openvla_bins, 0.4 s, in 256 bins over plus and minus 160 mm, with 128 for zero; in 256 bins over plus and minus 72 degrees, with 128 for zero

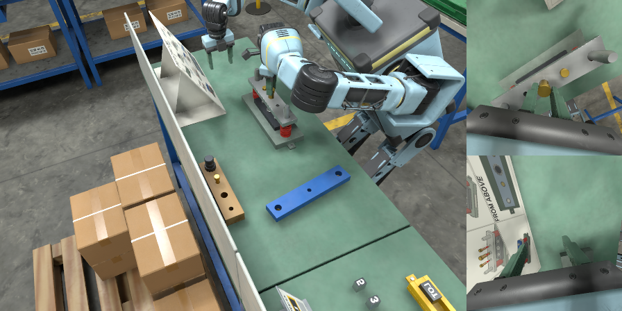R -48 -360 1459, 8 66 74, 92 -34 20, 70. L 131 -231 1301, 6 66 75, 38 -71 59, 25. Base. Camera 1811, -7 -67 -74

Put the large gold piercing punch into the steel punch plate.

128 128 128 128 128 128 162 129 140 141 128 128 128 1 128 128 128
